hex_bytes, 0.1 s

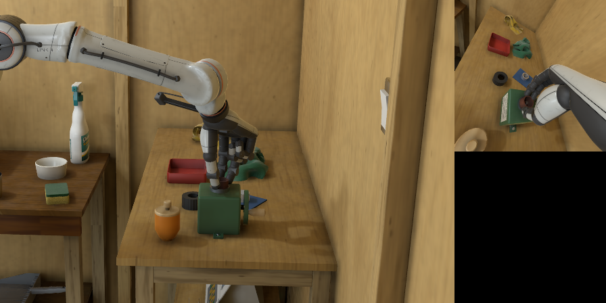R 1 601 1677, 0 100 0, 45 0 89, 29, tips 20 42 176, 34 92 178, 9 92 178, -14 58 83, -30 58 75. Camera 726, 1 30 95, 100 -3 0

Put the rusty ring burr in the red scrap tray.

80880C78F800800800E5C8008008008008008008008008007FF8047F47F88087EC
